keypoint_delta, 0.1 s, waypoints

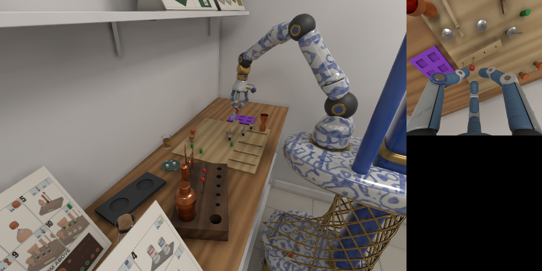R 187 463 1154, -11 99 -5, -98 -12 -17, 21, tips 0 -18 147, 16 9 147, -16 9 146. Base. Camera 616, -1 49 87, 100 1 0

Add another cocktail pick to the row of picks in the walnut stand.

R502527500503501501494500499t500500500i500499500m500500500 B500500500
